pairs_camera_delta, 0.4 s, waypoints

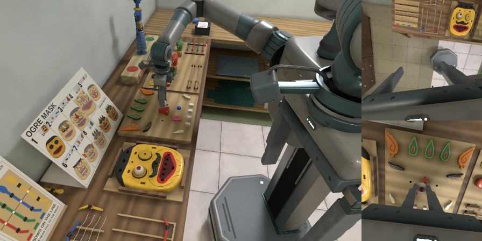R -85 -90 1148, -2 73 69, 15 -68 72, 32. L 161 112 363, -2 73 68, -11 -68 73, 128. Base. Camera 795, 2 -73 -68

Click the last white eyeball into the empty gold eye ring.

R: position x=-37 y=+106 z=-121 rotation rx=-0.3 ry=-0.1 rz=+0.1 grip=-32 | L: position x=+0 y=+1 z=+0 rotation rx=+0.1 ry=+0.0 rz=+0.0 | base forward=+0 left=+0 turn_left=+0.0
